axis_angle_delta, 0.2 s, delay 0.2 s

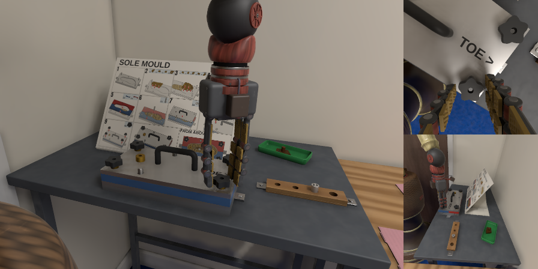R 439 -210 83, 0 0 -100, 54 -84 0, 44. Camera 17 -252 320, 92 19 -35, 21 -98 3

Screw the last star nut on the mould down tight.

position: -0.2 1.1 7.0; rotation: -0.45 -0.87 -0.19 0.1; gripper: 8.0
